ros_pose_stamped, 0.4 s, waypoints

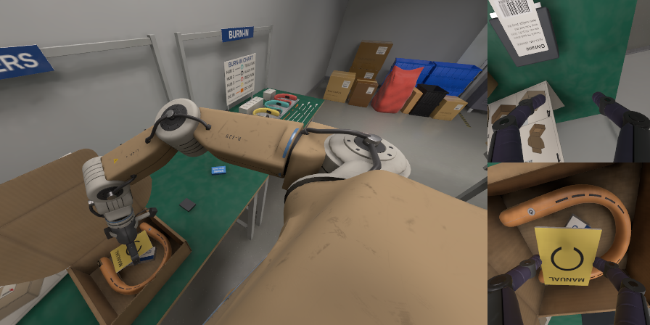R 464 -36 80, 6 23 -97, -97 26 0, 70, tips 0 -46 146, 0 41 146. L 483 362 225, 34 6 -94, 14 98 11, 67, tips 0 42 146, 0 -42 147. Base. Head -57 42. Camera 65 -68 631, 40 -62 -68, -83 -55 0
right_pose: {position: {x: 0.4641, y: -0.0364, z: 0.0797}, orientation: {x: -0.606, y: 0.787, z: 0.074, w: 0.094}}
right_gripper: {position: 0.0696}
right_thumb: {thumb_x: 0.0000, thumb_y: -0.0455, thumb_z: 0.1458}
right_index: {index_x: 0.0000, index_y: 0.0407, index_z: 0.1464}
left_pose: {position: {x: 0.4828, y: 0.3622, z: 0.2255}, orientation: {x: 0.077, y: 0.982, z: 0.043, w: 0.170}}
left_gripper: {position: 0.0671}
left_thumb: {thumb_x: 0.0000, thumb_y: 0.0422, thumb_z: 0.1463}
left_index: {index_x: 0.0000, index_y: -0.0415, index_z: 0.1469}
base: {forward: 0.0000, left: 0.0000, turn_left: 0.000}
head: {pan: -0.988, tilt: 0.740}

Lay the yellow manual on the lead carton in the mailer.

right_pose: {position: {x: 0.4647, y: -0.0372, z: 0.0315}, orientation: {x: -0.605, y: 0.787, z: 0.072, w: 0.096}}
right_gripper: {position: 0.0548}
right_thumb: {thumb_x: 0.0000, thumb_y: -0.0341, thumb_z: 0.1453}
right_index: {index_x: 0.0000, index_y: 0.0244, index_z: 0.1445}
left_pose: {position: {x: 0.4827, y: 0.3622, z: 0.2255}, orientation: {x: 0.077, y: 0.982, z: 0.042, w: 0.170}}
left_gripper: {position: 0.0675}
left_thumb: {thumb_x: 0.0000, thumb_y: 0.0421, thumb_z: 0.1456}
left_index: {index_x: 0.0000, index_y: -0.0418, index_z: 0.1469}
base: {forward: 0.0000, left: 0.0001, turn_left: 0.000}
